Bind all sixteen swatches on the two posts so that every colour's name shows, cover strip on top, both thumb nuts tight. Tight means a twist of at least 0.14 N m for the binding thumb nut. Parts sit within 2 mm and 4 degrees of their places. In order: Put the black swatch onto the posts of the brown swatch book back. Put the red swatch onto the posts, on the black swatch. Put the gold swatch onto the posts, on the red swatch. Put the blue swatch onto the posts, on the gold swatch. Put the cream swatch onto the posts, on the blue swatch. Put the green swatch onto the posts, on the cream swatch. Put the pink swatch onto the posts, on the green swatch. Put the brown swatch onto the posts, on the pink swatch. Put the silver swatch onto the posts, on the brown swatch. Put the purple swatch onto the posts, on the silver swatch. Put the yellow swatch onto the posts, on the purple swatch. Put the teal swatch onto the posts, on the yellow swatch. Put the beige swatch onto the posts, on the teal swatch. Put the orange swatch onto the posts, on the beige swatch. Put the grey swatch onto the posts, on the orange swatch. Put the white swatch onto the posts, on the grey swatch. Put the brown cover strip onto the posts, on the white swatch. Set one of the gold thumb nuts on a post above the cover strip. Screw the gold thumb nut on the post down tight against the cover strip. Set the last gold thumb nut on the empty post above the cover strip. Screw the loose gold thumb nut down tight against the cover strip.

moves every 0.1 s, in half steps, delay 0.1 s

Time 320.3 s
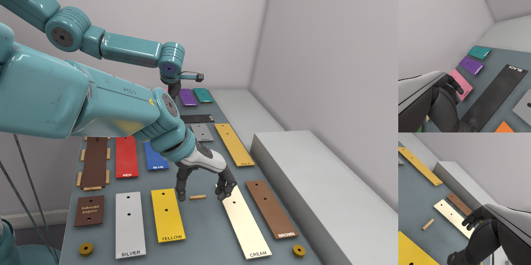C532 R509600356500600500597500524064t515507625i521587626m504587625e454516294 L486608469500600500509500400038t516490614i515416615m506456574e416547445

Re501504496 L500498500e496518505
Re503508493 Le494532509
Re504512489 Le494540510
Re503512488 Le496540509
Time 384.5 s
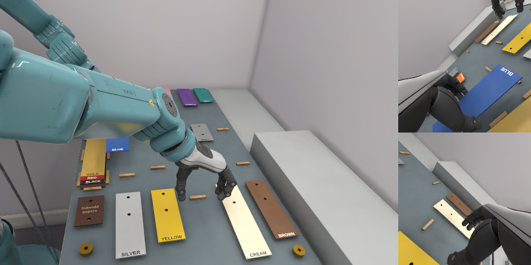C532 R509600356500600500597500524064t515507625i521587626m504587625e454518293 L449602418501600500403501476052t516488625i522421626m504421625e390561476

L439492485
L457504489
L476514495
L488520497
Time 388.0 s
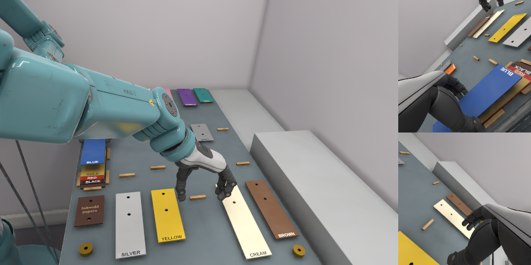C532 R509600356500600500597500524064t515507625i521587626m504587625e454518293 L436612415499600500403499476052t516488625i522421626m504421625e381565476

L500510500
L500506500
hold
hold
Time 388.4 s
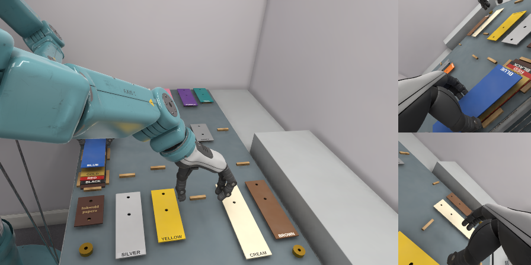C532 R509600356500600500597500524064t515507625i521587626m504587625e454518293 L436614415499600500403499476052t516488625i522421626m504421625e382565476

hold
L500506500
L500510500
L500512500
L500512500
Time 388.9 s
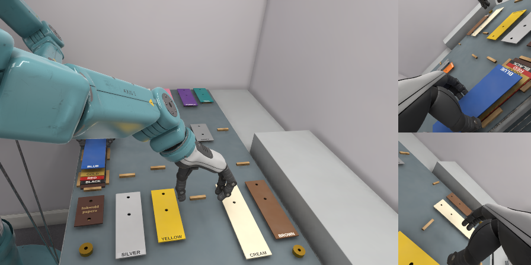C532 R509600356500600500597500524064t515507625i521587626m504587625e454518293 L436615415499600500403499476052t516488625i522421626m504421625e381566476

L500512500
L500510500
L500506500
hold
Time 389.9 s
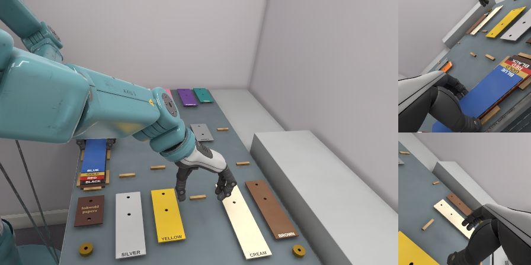C532 R509600356500600500597500524064t515507625i521587626m504587625e454518293 L436618415499600500403499476054t516489625i522421626m504420626e380566475

Lt500503500i500496500m500497500
Lt500505500i500491500m500494500
L500498500t499503500i500490499
L500484500t499501499i499495499
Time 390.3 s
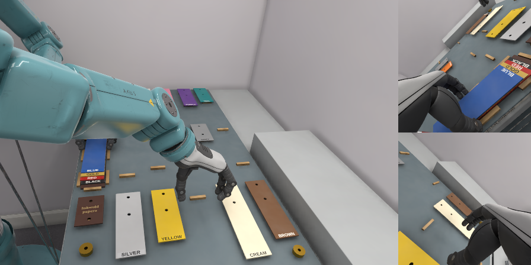C532 R509600356500600500597500524064t515507625i521587626m504587625e454518293 L436618415499600500403499476061t516493625i522416626m504416626e380566475

L502466501t499499499i499500499
L504446506i500502500
L509432514e521480517
L522428537i500501500e522468532
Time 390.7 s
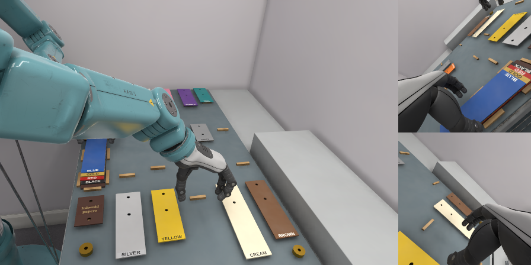C532 R509600356500600500597500524064t515507625i521587626m504587625e454518293 L437611415499600500403499476065t515493624i521412625m504413626e382565476

L537434560500498500500e515460544
L549456577e503456553
L556480588e491454555
L558494592e485458548
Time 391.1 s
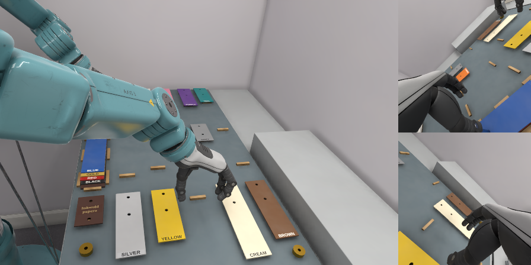C532 R509600356500600500597500524064t515507625i521587626m504587625e454518293 L444598427499600500403499476065t515493624i521413625m504413626e385557485

L556502587e486462540
L548504575501500498500
L538506562
L525512540
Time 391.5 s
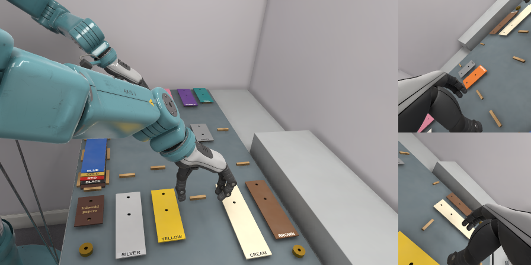C532 R509600356500600500597500524064t515507625i521587626m504587625e454518293 L455598445499600500403499476065t515493624i521413625m504413626e382549494

L515516523
L505512509
L501506503
hold
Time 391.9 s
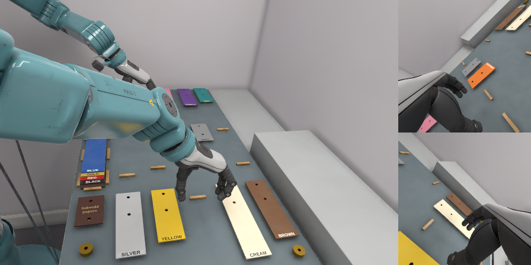C532 R509600356500600500597500524064t515507625i521587626m504587625e454518293 L459600451500600500403500476065t515493624i521413625m504413626e381548495

hold
hold
Le489522489
L501500498e478544474
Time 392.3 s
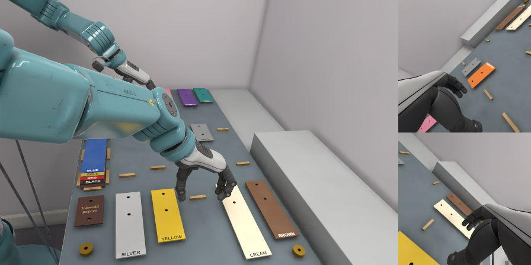C532 R509600356500600500597500524064t515507625i521587626m504587625e454518293 L459601451500600500403500476065t515493624i521413625m504413626e381548495

Le472554463
Le471556459
Le471556452
L500500500e474554447
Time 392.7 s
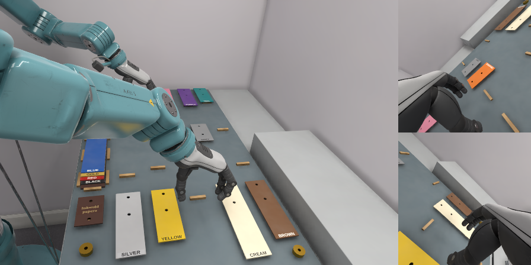C532 R509600356500600500597500524064t515507625i521587626m504587625e454518293 L459601451500600500403500476065t515493624i521413625m504413626e376558488

Le477552439
Le479550434
L500500500e482546426
Le484542421
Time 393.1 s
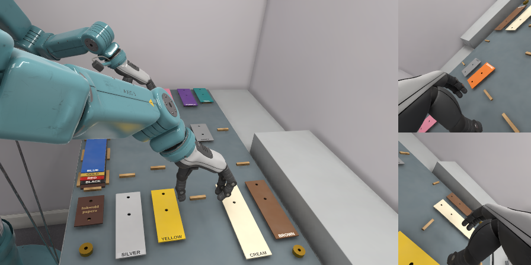C532 R509600356500600500597500524064t515507625i521587626m504587625e454518293 L459601451500600500403500476065t515493624i521413625m504413626e371569475

Le490532427
hold
hold
hold
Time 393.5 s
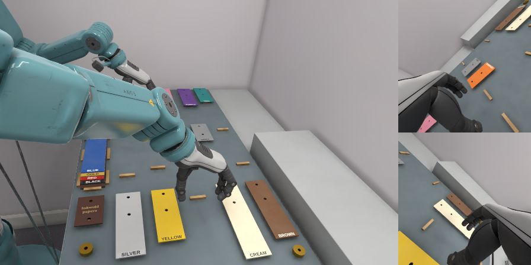C532 R509600356500600500597500524064t515507625i521587626m504587625e454518293 L459601451500600500403500476065t515493624i521413625m504413626e369576462

R514504503 L489502511
R529508507 L477504521
R545512511 L466506532
R556516516 L456506541
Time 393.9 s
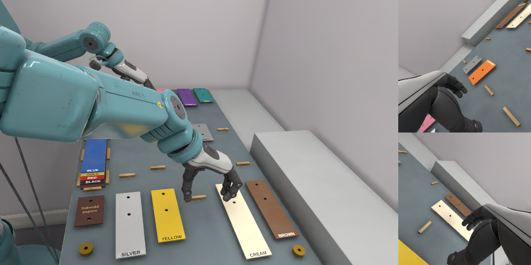C532 R513602357500600500597500524064t515507625i521587626m504587625e455518295 L456601454500600500403500476065t515493624i521413625m504413626e366576464

R569518516 L445508553
R573520518 L435510561
R564524517 L429512565
R552524514 L426512568
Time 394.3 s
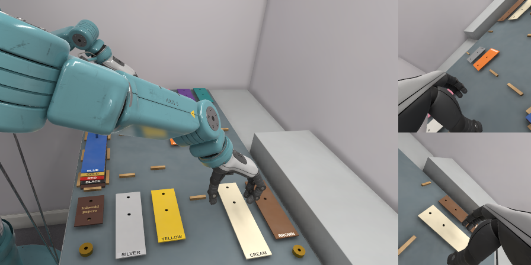C532 R527606360499600500597501524064t515507625i521587626m504587625e458522307 L444603466500600500403500476065t515493624i521413625m504413626e353573471

R533524509 L426512568
R516522504 L426512568e416462523
R506514500 L431512565
R503506499 L435512561
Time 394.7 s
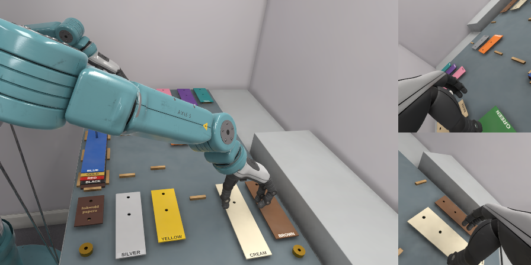C532 R533610362499600500597501525064t515507625i521587626m504587625e457528319 L428605480500600500403500476065t515493624i521413625m504413626e334566478

L446514550
L459516538
L475520525
L487522512
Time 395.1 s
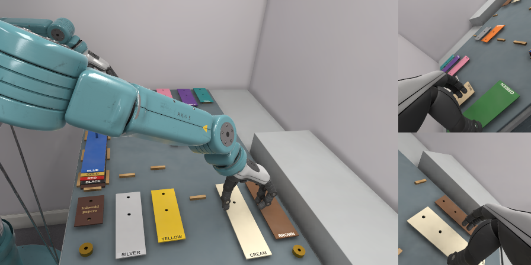C532 R534611362500600500597500524064t515507625i521587626m504587625e457529319 L417608490500600500403500476065t515493624i521413625m504413626e322558480

L494516504
hold
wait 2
R500498500 L503498499
Re507494492 Le499506504
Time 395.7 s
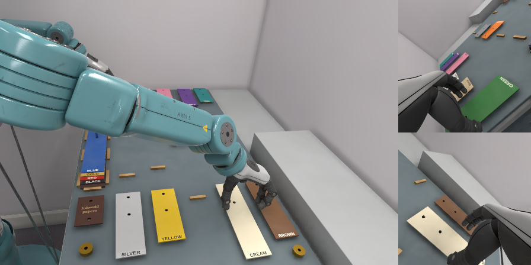C532 R534611362500600500597500524064t515507625i521587626m504587625e457529319 L416611491500600500403500476065t515493624i521413625m504413626e321558480

Re510496485 L500498500e498512506
Re512504481 Le497516507
R500500500e508504484 L500500500e498514506
Re506504491 Le499508504
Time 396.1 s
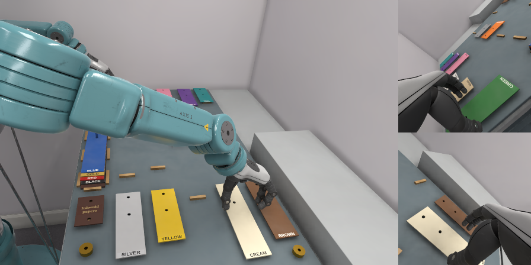C532 R534611362500600500597500524064t515507625i521587626m504587625e459529317 L416611491500600500403500476065t515493624i521413625m504413626e320560481

R500500500
hold
hold
R500504500
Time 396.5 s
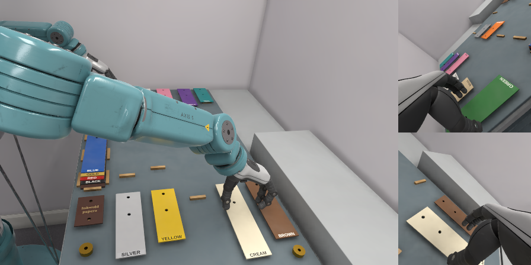C532 R534611362500600500597500524064t515507625i521587626m504587625e459529316 L416611491500600500403500476065t515493624i521413625m504413626e320561481

R500512500
R498524499
R498532499
R500532500
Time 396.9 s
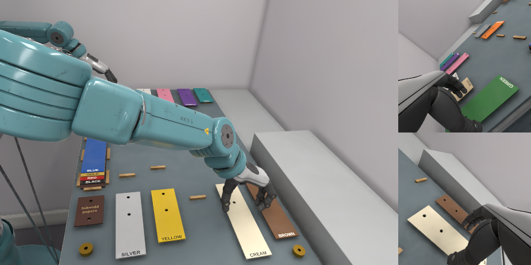C532 R534613362500600500597500524064t515507625i521587626m504587625e459531317 L416611491500600500403500476065t515493624i521413625m504413626e320561481

R500528500
R500522500
R500514500
hold
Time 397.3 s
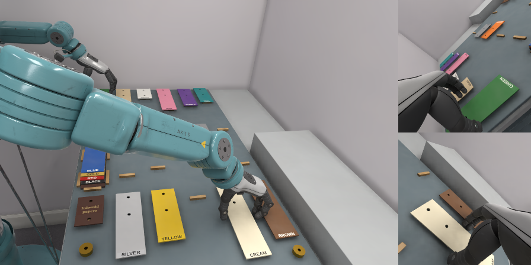C532 R533619362500600500597500524064t515507625i521587626m504587625e458536320 L416611491500600500403500476065t515493624i521413625m504413626e320561481

Rm500501500
hold
Rt501505500i500495500
Rt502508500m500496500
hold
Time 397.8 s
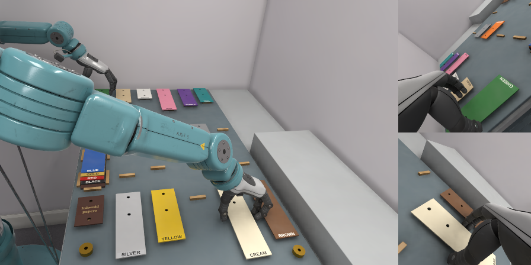C532 R534620362500600500597500524061t515510625i521585626m504586625e457536320 L416611491500600500403500476065t515493624i521413625m504413626e320561481

Rt501505500i500497500
Rt501504500
Rm500498500
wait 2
Rm500498500
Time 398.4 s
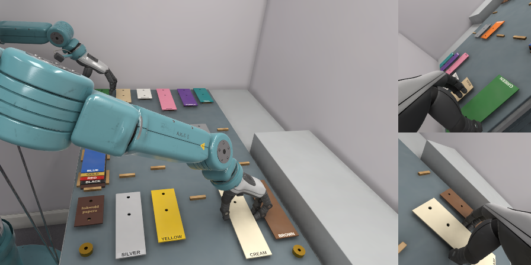C532 R534620362500600500597500524054t516514625i521583626m504583625e457536320 L416611491500600500403500476065t515493624i521413625m504413626e320561481

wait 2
R500486500
R497468503
R486452509
R467450519e511452461
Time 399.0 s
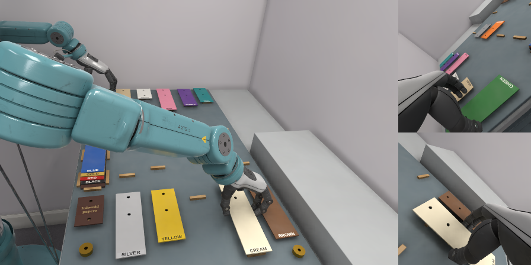C532 R533615362500600500597500524053t517514625i521583626m504583625e458534318 L416611491500600500403500476065t515493624i521413625m504413626e320561481

R441462535e507458466
R421480548
R410488555
R407490556
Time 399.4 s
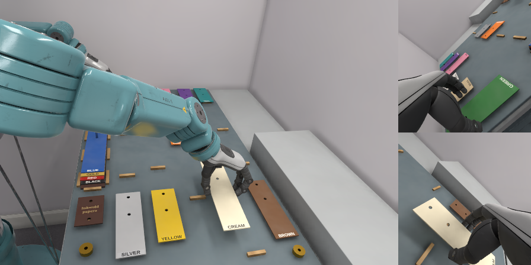C532 R519609370500600500597500524053t517514625i521583626m504583625e460526311 L416611491500600500403500476065t515493624i521413625m504413626e320561481

R407490556
R407492556500498500500e502498516
R408492558e503498525
R408490558e503504531
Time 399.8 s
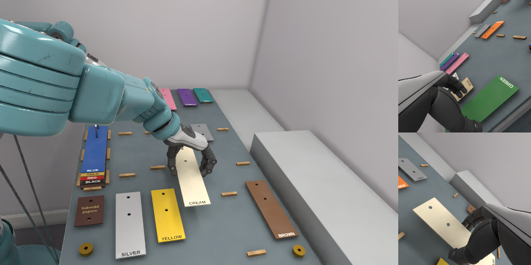C532 R499606382501600500597499525053t517514625i521583626m504583625e460526311 L416611491500600500403500476065t515493624i521413625m504413626e320561481

R407492556e502508537
R407492556e500510543
R406492558499498502500e498514549
R406490558e495514556
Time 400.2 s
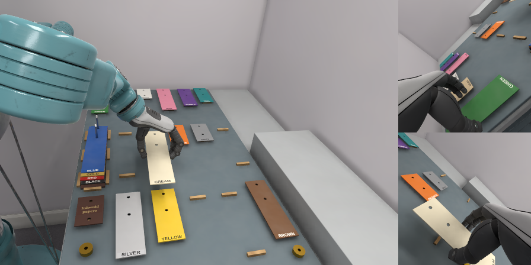C532 R479604395501600500597499525053t517514625i521583626m504583625e460527319 L416611491500600500403500476065t515493624i521413625m504413626e320561481

R407492556e492514564
R409492557e488514568
R410492555e486516570
R415492553e482516568
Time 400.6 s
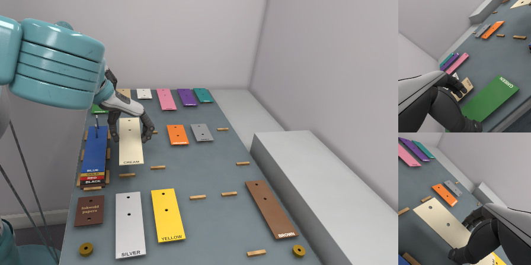C532 R460602407500600500597500526053t517514625i521583626m504583625e458531333 L416611491500600500403500476065t515493624i521413625m504413626e320561481

R427492544e481512559
R440494537
R457496526
R472498517e487518516
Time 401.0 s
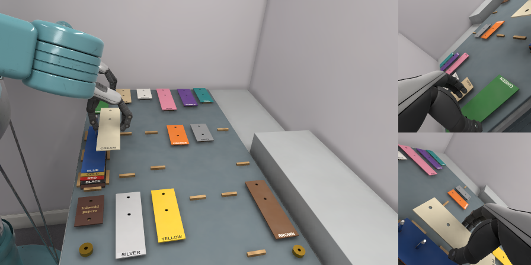C532 R445601416500600500597500526053t517514625i521583626m504583625e454534346 L416611491500600500403500476065t515493624i521413625m504413626e320561481

R486498509
R495500502
hold
hold
R500500500
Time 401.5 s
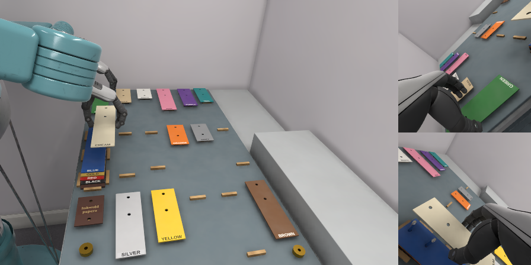C532 R442601417500600500597500526053t517514625i521583626m504583625e452536348 L416611491500600500403500476065t515493624i521413625m504413626e320561481

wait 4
R486498497e495516496
R472498493500498500500e490532494
R469504492e485540494
R475510492498500499500e483540495
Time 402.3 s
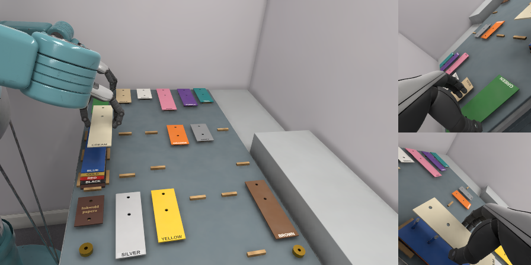C532 R439600417500600500596500526053t517514625i521583626m504583625e451539348 L416611491500600500403500476065t515493624i521413625m504413626e320561481

R483516495498500499500e483536495
R490520498e487528495
R498514499e493516497
hold
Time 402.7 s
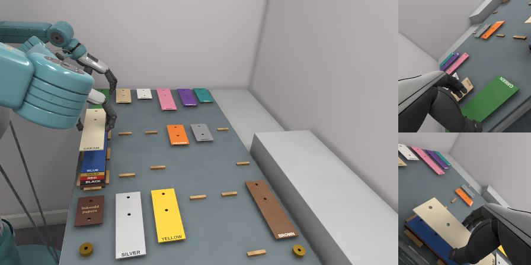C532 R435604416500600499596500527053t517514625i521583626m504583625e448547347 L416611491500600500403500476065t515493624i521413625m504413626e320561481

hold
hold
Ri500494500m500496500
hold
Rt499503500i500495500
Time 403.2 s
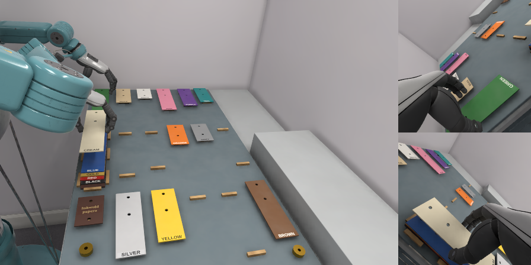C532 R435604416501600499596500527053t517514625i521581626m504581626e448547347 L416611491500600500403500476065t515493624i521413625m504413626e320561481

Rt499504499
Rt499505499
Rt499506499
hold
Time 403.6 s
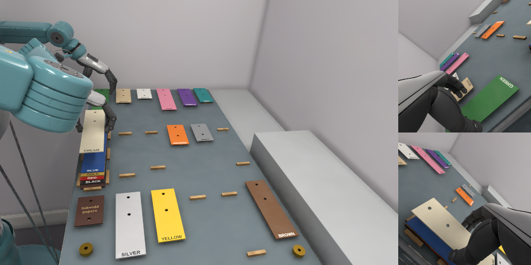C532 R435604416501600499596500527053t516513625i521580626m504581626e448547347 L416611491500600500403500476065t515493624i521413625m504413626e320561481

hold
hold
R499502502498502499500
R501504503499504497500e490514505
R501506503e488520497
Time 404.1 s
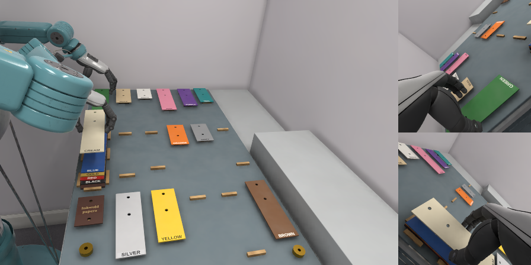C532 R435604416501600499597500526052t515513624i521580626m504581626e447547347 L416611491500600500403500476065t515493624i521413625m504413626e320561481

R502506501e490518494
R501506498e491516494
R500506500e491516494
R500506500
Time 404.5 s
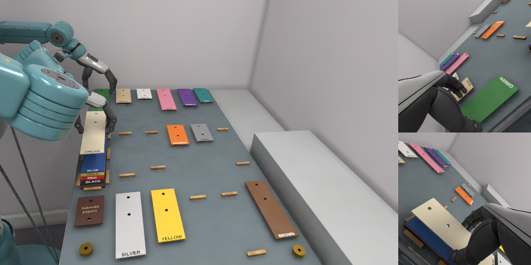C532 R436605416502600498597499525052t515513624i521580626m504581626e445551346 L416611491500600500403500476065t515493624i521413625m504413626e320561481

R500504500
R500504500
R500504500
hold
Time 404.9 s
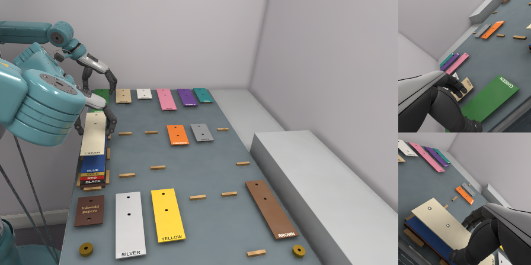C532 R436607416502600498597499525052t515513624i521580626m504581626e444553346 L416611491500600500403500476065t515493624i521413625m504413626e320561481

hold
hold
R500506500
R500514500
R500516500
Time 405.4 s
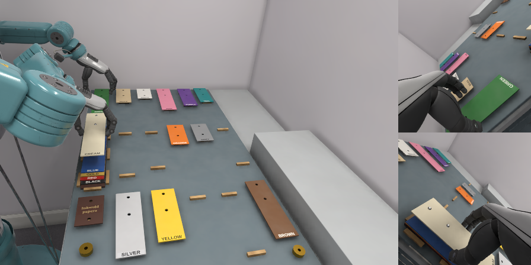C532 R436607416502600498597499525052t515513624i521580626m504581626e444553345 L416611491500600500403500476065t515493624i521413625m504413626e320561481

R500516500
R500510500498500499500
hold
hold
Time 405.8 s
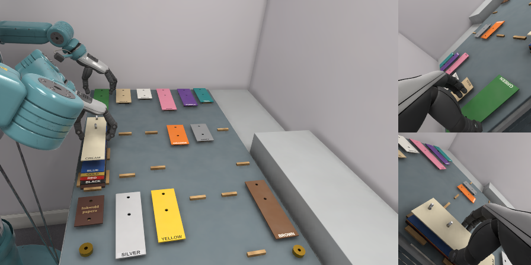C532 R436610416502600498597499525052t515513624i521580626m504581626e443554345 L416611491500600500403500476065t515493624i521413625m504413626e320561481

R500506500
R500512500
R500516500
R500516500e491514494
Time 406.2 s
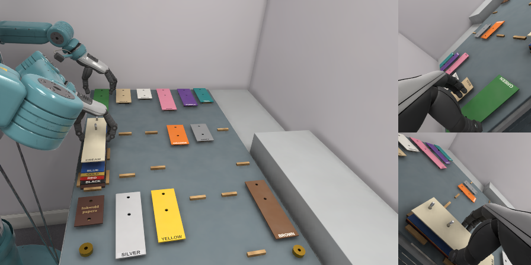C532 R436612416502600498597499525052t515513624i521580626m504581626e443555346 L416611491500600500403500476065t515493624i521413625m504413626e320561481

R500510500
hold
hold
R500496500497500501500
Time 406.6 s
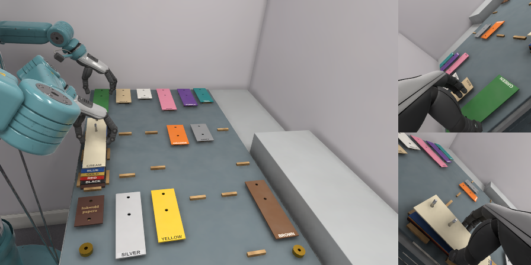C532 R436614416502600498597499525052t515513624i521580626m504581626e442557345 L416611491500600500403500476065t515493624i521413625m504413626e320561481

R500492500494500500500e492506503
R500490500492500499500e487510506
R497492501494500500500e489510506
R500494500496500499500
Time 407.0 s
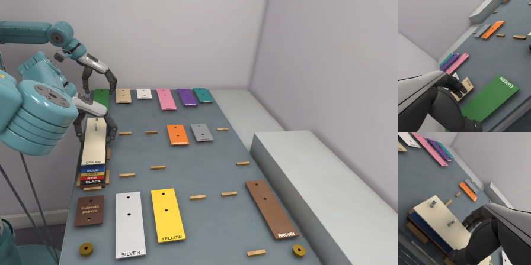C532 R436612416502600493597500525052t515513624i521580626m504581626e440558346 L416611491500600500403500476065t515493624i521413625m504413626e320561481

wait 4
R500500500
hold
hold
hold
R499506502
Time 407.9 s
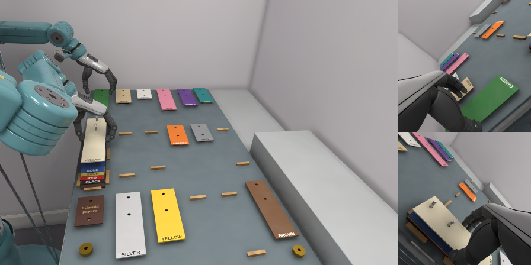C532 R436612416502600492597500525052t515513624i521580626m504581626e440558346 L416611491500600500403500476065t515493624i521413625m504413626e320561481

R499512502497500501500e487514501
R500514500e484520498
R500512500498500499500e486516497
R500508500
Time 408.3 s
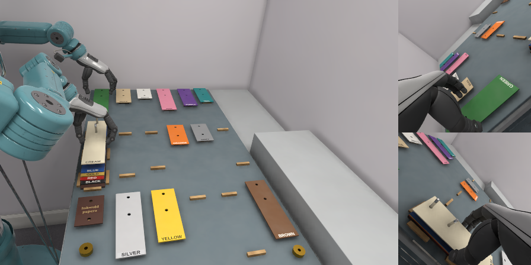C532 R435614416502600491597500525052t515513624i521580626m504581626e438560346 L416611491500600500403500476065t515493624i521413625m504413626e320561481

hold
hold
hold
R500504500
R500510500e489514496
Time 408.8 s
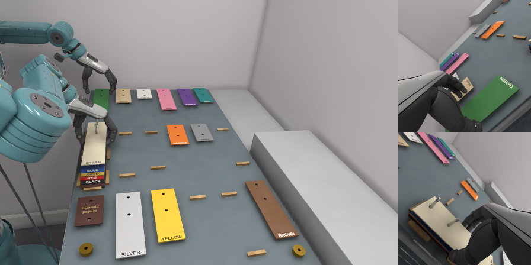C532 R435615416502600491597500525052t515513624i521580626m504581626e437561346 L416611491500600500403500476065t515493624i521413625m504413626e320561481

R500514500e483518493
R500514500e485516494
R500508500
hold
